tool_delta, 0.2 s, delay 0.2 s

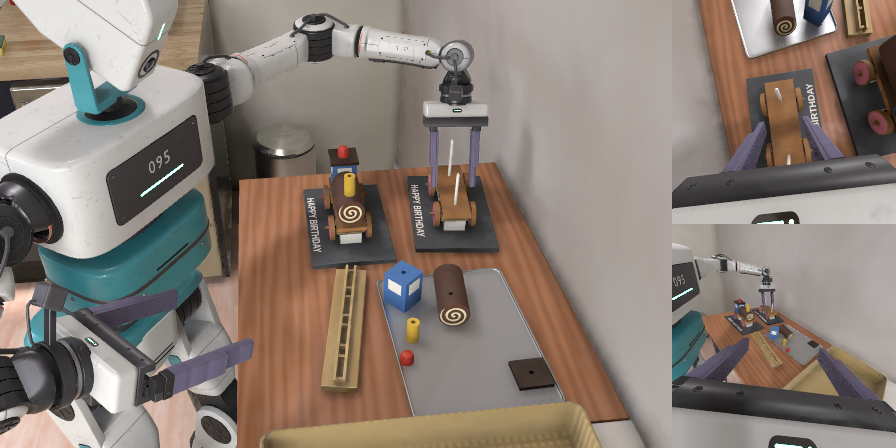R -169 609 610, 63 35 69, 75 -4 -66, 128. L 235 840 1260, 0 94 -34, -100 1 1, 67. Base. Camera 929, -1 60 80, 100 2 0

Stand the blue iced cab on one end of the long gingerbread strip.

R500500500 L550511445503500491500 B500500500
